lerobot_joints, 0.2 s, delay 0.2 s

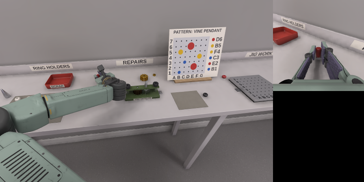R joints -69 103 101 120 161 80 -111, 834 205 41, 80 54 -26, 58 -80 13, 16. Torso joints 557. Camera 240 -1 445, 76 0 -66, -1 -100 0
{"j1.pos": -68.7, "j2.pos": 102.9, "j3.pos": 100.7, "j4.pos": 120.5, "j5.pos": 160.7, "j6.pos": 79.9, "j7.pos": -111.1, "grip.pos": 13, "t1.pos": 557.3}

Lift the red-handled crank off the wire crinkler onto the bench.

{"j1.pos": -68.6, "j2.pos": 103.2, "j3.pos": 100.9, "j4.pos": 120.4, "j5.pos": 160.5, "j6.pos": 79.8, "j7.pos": -111.2, "grip.pos": 27, "t1.pos": 556.2}
